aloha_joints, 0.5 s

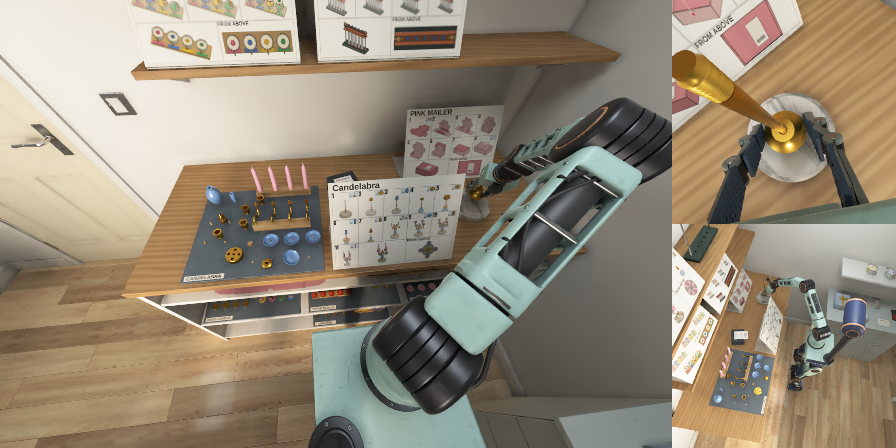R joints 58 55 17 79 -7 19 -17, 558 -501 95, 44 -24 -86, -47 -88 0, 56. Torso joints 436. Base. Head -7 53. Camera -6 126 714, 60 -7 -80, -11 -99 0
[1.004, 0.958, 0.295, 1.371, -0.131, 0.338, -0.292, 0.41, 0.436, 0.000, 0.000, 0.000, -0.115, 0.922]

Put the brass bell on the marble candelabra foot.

[0.997, 1.020, 0.285, 1.360, -0.136, 0.286, -0.297, 0.52, 0.436, 0.000, 0.000, 0.000, -0.115, 0.922]
